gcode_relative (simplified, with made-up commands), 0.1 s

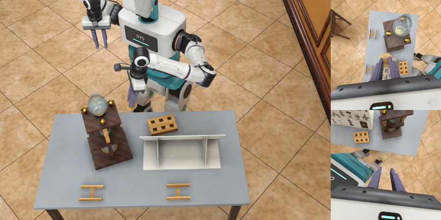R 291 -140 505, 0 0 -100, 56 -83 0, 32. L 500 200 495, 19 -17 -97, -66 -75 0, 19. Base. Camera 1207 873 1655, -51 -35 -79, -55 84 -2

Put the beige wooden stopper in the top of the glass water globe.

T2 G91 G1 X3.2 Y-21.9 Z9.9 A0.0 B0.0 C0.0 S0.0
